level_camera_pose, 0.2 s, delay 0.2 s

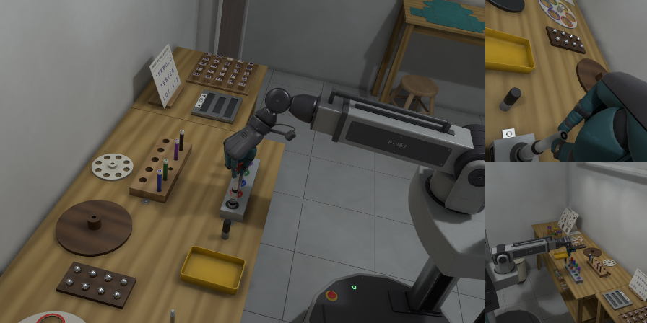R 101 868 1026, 0 100 1, -82 1 -57, 0, tips 15 39 121, 16 60 122, 7 33 78, -8 28 68, -16 31 58. Camera 1021, 8 62 78, 99 -13 0
R525717507500600501418501443000t500500500i500500500m500500500r500500500l500500500

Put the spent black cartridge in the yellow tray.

R525702505502600500418501442000t505532481i506467485m500498494r500500497
